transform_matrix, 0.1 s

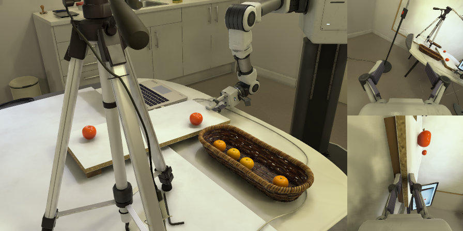R 457 -547 35, 66 -70 -27, 18 -19 96, 18. L 581 327 189, 78 -62 -13, -53 -75 41, 96. Camera 1636 -461 612, -87 -18 -45, -18 98 -4
right matrix: 0.731 0.183 0.658 0.457 0.683 -0.194 -0.705 -0.547 -0.002 0.964 -0.267 0.035; gripper: 0.018
left matrix: 0.347 -0.526 0.776 0.581 0.250 -0.746 -0.617 0.327 0.904 0.408 -0.127 0.189; gripper: 0.096

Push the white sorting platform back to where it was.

right matrix: 0.731 0.181 0.658 0.457 0.682 -0.193 -0.705 -0.547 0.000 0.964 -0.265 0.036; gripper: 0.009
left matrix: 0.345 -0.527 0.776 0.581 0.249 -0.746 -0.617 0.327 0.905 0.407 -0.126 0.189
